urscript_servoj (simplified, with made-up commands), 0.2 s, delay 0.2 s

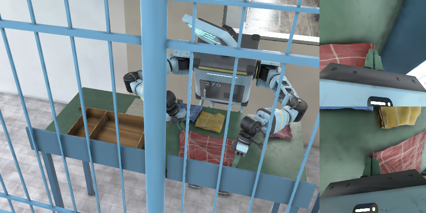R joints 102 51 -70 114 94 -74 -121, 473 -147 20, 1 46 -89, 0 89 46, 2. L joints 115 29 -78 77 71 -70 136, 699 138 49, 43 -21 -88, 90 0 44, 2. Torso joints 341. Base. Camera 1865 113 1170, -79 -22 -58, -27 96 0
right: servoj([1.7735, 0.8924, -1.2258, 1.9977, 1.6347, -1.2998, -2.1038])
right: rq_move(251)
left: servoj([1.9985, 0.5020, -1.3681, 1.3453, 1.2463, -1.2193, 2.3685])
left: rq_move(250)
set_torso([0.341])
set_base([0.000, 0.000, 0.0000])

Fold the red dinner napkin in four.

right: servoj([1.7728, 0.9104, -1.2187, 1.9997, 1.6467, -1.3045, -2.1192])
right: rq_move(205)
left: servoj([1.9975, 0.5038, -1.3669, 1.3466, 1.2469, -1.2176, 2.3673])
left: rq_move(255)
set_base([0.000, 0.000, 0.0001])
